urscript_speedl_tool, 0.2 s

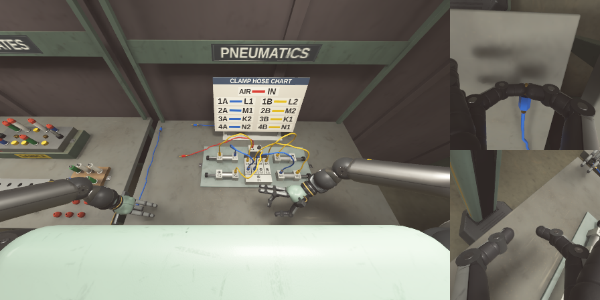R 211 673 134, -73 59 -34, -63 -38 68, 29, tips 0 -24 145, 23 103 129, 0 23 146, -23 103 129. L -437 786 150, 7 100 -1, -100 7 4, 0, tips 0 10 128, 23 -91 139, 0 -6 130, -23 -91 138. Base. Head 0 57. Camera 817, 0 84 54, 100 0 0

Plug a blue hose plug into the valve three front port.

speedl(in_tool([0.000, 0.000, 0.000, 0.00, 0.00, 0.00]), a=5) # right
rq_move(195) # right
set_thumb([0.000, 0.000, 0.000]) # right
set_index([0.000, 0.000, 0.000]) # right
set_middle([0.000, 0.000, 0.000]) # right
set_ring([0.000, 0.000, 0.000]) # right
speedl(in_tool([0.012, -0.212, -0.015, 0.06, -0.09, 0.40]), a=5) # left
rq_move(255) # left
set_thumb([0.000, 0.010, 0.012]) # left
set_index([0.000, 0.003, 0.002]) # left
set_middle([0.000, -0.014, 0.013]) # left
set_ring([0.000, 0.007, -0.001]) # left
set_base([0.000, 0.000, 0.00])
set_head([0.00, 0.00])
